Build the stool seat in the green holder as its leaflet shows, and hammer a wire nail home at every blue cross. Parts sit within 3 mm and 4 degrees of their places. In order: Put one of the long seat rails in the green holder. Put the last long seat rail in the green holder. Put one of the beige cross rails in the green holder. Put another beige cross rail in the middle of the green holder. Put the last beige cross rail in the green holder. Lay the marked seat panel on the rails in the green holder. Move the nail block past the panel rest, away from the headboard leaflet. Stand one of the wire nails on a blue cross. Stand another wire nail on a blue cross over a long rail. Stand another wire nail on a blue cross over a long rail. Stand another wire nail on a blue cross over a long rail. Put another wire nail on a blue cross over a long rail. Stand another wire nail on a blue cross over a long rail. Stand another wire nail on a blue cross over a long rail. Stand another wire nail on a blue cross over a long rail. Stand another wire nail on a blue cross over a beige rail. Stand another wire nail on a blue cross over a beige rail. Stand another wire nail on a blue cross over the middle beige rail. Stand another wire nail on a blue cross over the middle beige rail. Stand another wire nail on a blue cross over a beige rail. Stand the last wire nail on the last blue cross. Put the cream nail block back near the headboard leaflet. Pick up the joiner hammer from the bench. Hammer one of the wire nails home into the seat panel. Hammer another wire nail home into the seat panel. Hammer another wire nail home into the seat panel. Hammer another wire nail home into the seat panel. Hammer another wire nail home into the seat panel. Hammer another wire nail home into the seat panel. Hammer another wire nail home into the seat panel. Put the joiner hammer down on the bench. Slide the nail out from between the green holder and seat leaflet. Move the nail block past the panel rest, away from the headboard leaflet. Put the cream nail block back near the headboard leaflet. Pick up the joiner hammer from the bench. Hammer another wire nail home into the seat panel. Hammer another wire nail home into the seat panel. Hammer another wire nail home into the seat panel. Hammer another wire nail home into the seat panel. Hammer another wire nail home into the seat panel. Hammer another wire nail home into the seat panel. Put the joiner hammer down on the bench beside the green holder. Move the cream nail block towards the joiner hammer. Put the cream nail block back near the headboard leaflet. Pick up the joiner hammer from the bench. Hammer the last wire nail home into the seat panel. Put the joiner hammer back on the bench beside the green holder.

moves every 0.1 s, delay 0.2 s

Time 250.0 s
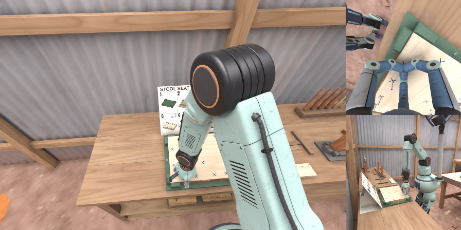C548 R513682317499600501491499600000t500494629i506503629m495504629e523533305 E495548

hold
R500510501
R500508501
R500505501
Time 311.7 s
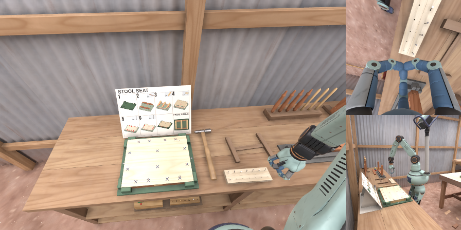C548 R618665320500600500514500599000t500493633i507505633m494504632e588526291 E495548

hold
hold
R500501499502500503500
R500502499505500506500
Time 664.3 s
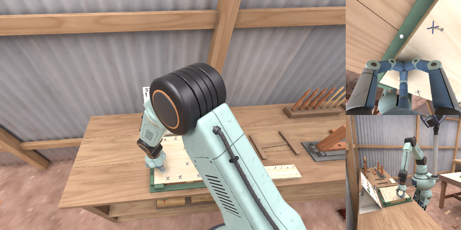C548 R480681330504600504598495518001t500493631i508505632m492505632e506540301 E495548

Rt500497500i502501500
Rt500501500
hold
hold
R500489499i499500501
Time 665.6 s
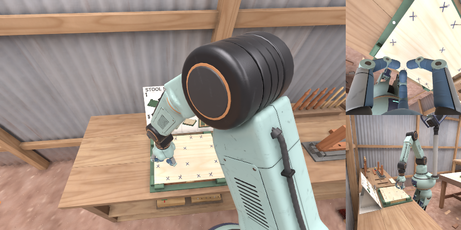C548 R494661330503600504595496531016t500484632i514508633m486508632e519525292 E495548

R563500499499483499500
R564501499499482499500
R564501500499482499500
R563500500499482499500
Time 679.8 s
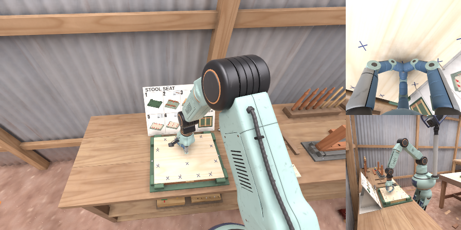C548 R515680357500600501491499600000t500495630i505503631m494503631e530543316 E495548

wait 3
R501517498
hold
Ri477486476m523487477
hold
hold
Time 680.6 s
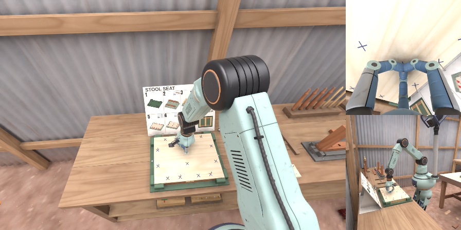C548 R515681357500600501491499600000t500495630i504503631m494503630e530543316 E495548

hold
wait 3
R500515499
hold
R500516498t500517487
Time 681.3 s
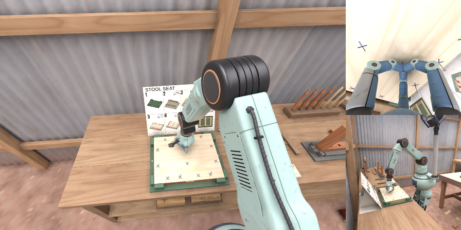C548 R515681357500600501491499600000t500495630i504503630m494503630e530543316 E495548

hold
Ri477486477
R501517498
hold
hold
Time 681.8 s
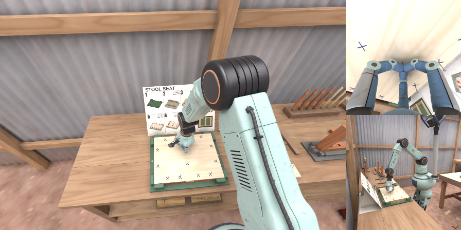C548 R515681357500600501491499600000t500495630i504503630m494503630e530543316 E495548

hold
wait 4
R500517498
hold
R501518498
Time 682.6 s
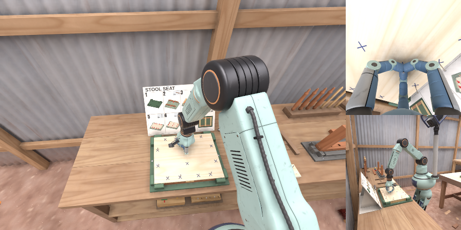C548 R515681357500600501491499600000t500495629i504503630m494503630e530543316 E495548

hold
hold
hold
hold
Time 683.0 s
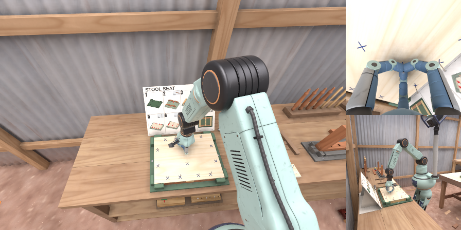C548 R515681357500600501491499600000t500495629i504504630m494504630e530543316 E495548

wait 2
R500513499
R500509499
R500506499
R500503499
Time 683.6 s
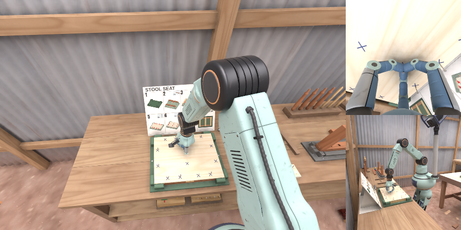C548 R515681357500600501491499600000t500495630i504503630m494503630e530543316 E495548

R500502499
R500501499
hold
hold
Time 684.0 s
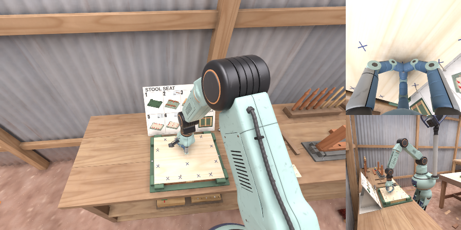C548 R515681356500600500491500600000t500495631i504503631m494503631e530543315 E495548

hold
Rt500509493i487492489m514492489
Rt500499500i499500500m501500500
Rt500498500i501501500m499501500
Rt500496500i503502500m497502500
R500502500t500491500i509504500m492504500
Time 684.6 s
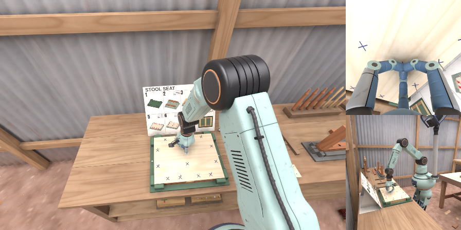C548 R515681356500600500491500600000t500494631i504504631m494504631e530543315 E495548

Rt500489501i511505501m491505501
Rt500493501i509504501m492504501
Rt500498501i503501501m498501501
hold
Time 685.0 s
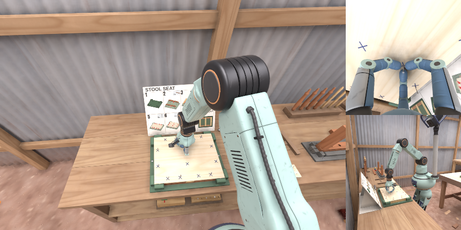C548 R515681356500600500491500600015t500485631i513508631m487508631e530543315 E495548

hold
R500489500
R500476500
R501462499
R505455498
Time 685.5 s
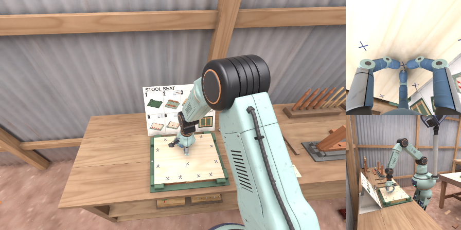C548 R515679356500600500491500600016t500484632i514508632m486508632e530542314 E495548

R525464494
R547481490
R559493488
R563498487
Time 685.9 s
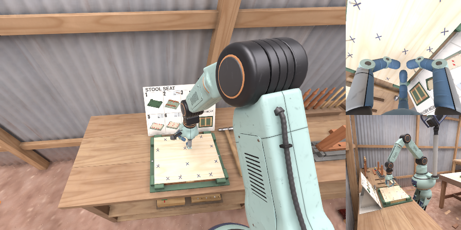C548 R520663355500600500490500600016t500484632i514508632m486508632e536530306 E495548

R564500486500501499500
R564501486
R564501486
R564500487
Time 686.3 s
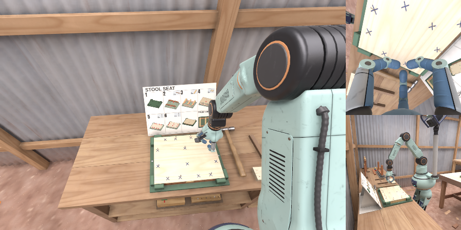C548 R546661350499600500491500600016t500484632i514508632m486508632e549525302 E495548

R563500487
R564501487
R564501487499501499500
R564501487
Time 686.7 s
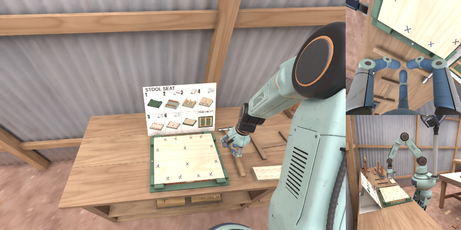C548 R574661344499600500491499600016t500484632i514508632m486508632e563524299 E495548

R564501486
R564501486
R565500487
R564502487500501499500
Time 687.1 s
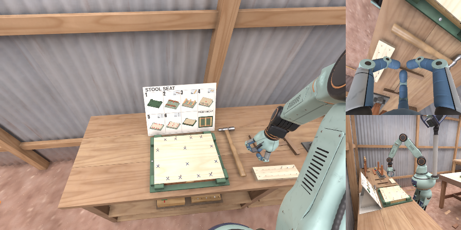C548 R602661338499600500492500600016t500484632i514508632m486508632e578526297 E495548

R561507488
R555515489
R534529493
R513539498
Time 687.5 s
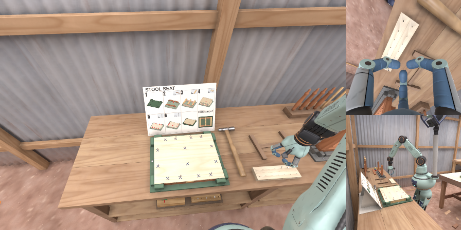C548 R630662333499600500493500600016t500484632i514508632m486508632e592531295 E495548

R502536501
R500526501
R500514500
hold
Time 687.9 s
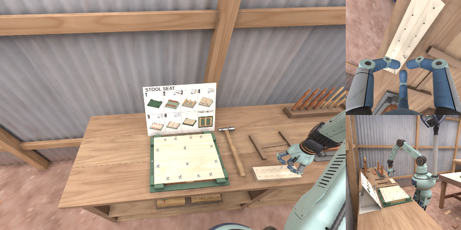C548 R639676331500600500493500600016t500484632i514508632m486508632e602541298 E495548

hold
hold
hold
R500506500
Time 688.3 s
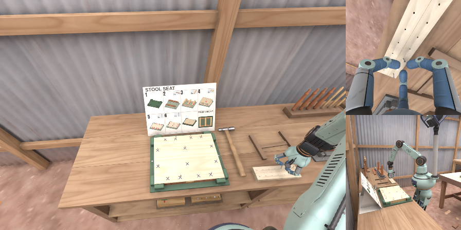C548 R639679331500600500493500600016t500484632i514508632m486508632e603544300 E495548

R499511499
R499512499
R500511500
R500511500
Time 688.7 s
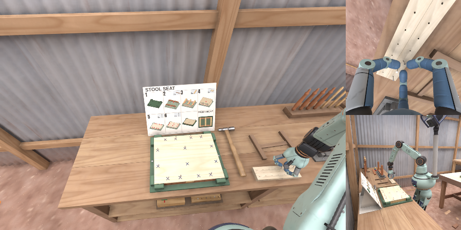C548 R638682331500600500493500600016t500484632i514508632m486508632e604545300 E495548

R500510500
R500506500
hold
hold
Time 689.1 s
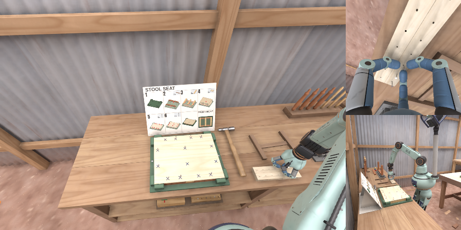C548 R639687331500600500493500600016t500484632i514508632m486508632e605548302 E495548

Rt500505500i496498500m504498500
hold
Rt500505500
Rt500504500i496498500m504498500
Rt500504500i496498500m504498500
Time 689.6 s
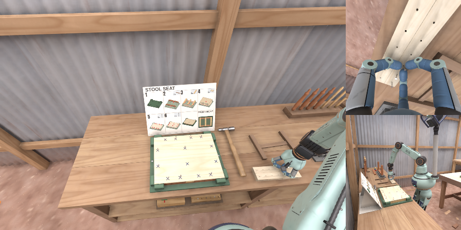C548 R639687331500600500493500600009t500488632i511506632m489507632e605549302 E495548

Rt500504500i496498500m504498500
Rt500504500i496498500m504497500
Rt500504500i496497500m502499500
Rt500501499i498499498m502499498
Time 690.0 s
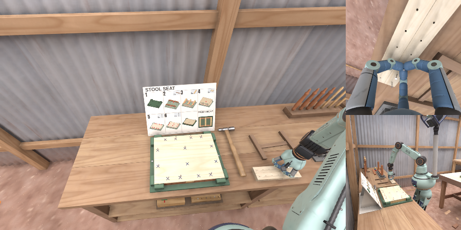C548 R639687331500600500493500600001t500493632i508505633m492505633e605549302 E495548

Rt500502497i497498496m503498496
hold
Rt500500499i498499498m502499498
hold
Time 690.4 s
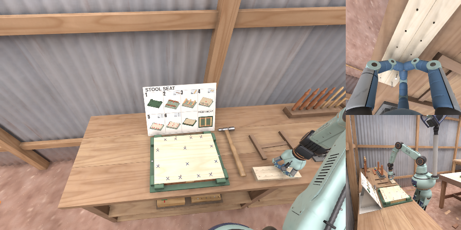C548 R639687331500600500493500600000t500494632i507504632m493504632e605549302 E495548

hold
Rt500504498i494497496m506497496
Rt500508495i488494491m512493491
Rt500512491i483491485m517490485
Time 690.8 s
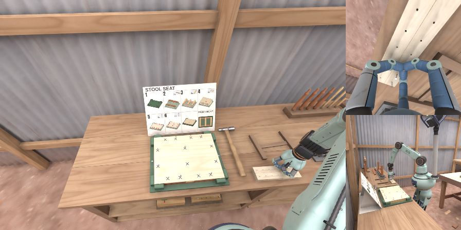C548 R639687331500600500493500600000t500494631i507504632m493504632e605549302 E495548

Ri483491484m517490484
R500498500t500512490i482491484m518490484
R500496500
R500495500
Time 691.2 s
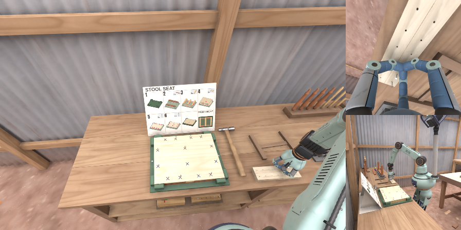C548 R639687331500600500493500600000t500495631i506503631m493503632e605549302 E495548

R500496500
hold
R500499500
hold
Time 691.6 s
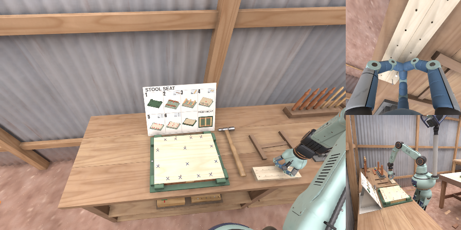C548 R639685331500600500493500600000t500495631i506503632m493503632e605547302 E495548

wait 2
R500502500
R500503500
R500503500
R500504500
